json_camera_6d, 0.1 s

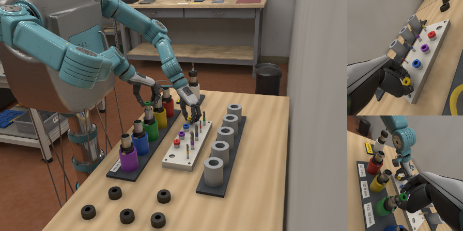R -101 -48 1236, 7 88 47, 96 -19 22, 19, tips 16 31 124, 23 64 125, 6 65 125. L 68 14 1352, 7 88 47, -70 -30 65, 19, tips 15 -29 124, 23 -63 125, 7 -64 125. Base. Camera 702, -6 -88 -47
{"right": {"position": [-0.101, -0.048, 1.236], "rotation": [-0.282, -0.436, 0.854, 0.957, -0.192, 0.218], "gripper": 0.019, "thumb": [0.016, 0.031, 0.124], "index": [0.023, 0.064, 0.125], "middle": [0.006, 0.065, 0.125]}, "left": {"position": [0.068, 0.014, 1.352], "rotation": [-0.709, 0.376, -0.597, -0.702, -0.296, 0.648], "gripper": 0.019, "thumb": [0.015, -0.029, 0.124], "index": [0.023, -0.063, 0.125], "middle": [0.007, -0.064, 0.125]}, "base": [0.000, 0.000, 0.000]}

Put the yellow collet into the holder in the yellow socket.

{"right": {"position": [-0.100, -0.039, 1.241], "rotation": [-0.282, -0.436, 0.854, 0.957, -0.192, 0.218], "gripper": 0.004, "thumb": [0.016, 0.039, 0.122], "index": [0.023, 0.061, 0.124], "middle": [0.006, 0.060, 0.123]}, "left": {"position": [0.068, 0.015, 1.353], "rotation": [-0.709, 0.376, -0.597, -0.702, -0.296, 0.648], "gripper": 0.004, "thumb": [0.015, -0.036, 0.123], "index": [0.023, -0.060, 0.124], "middle": [0.006, -0.061, 0.124]}, "base": [0.000, 0.000, 0.000]}
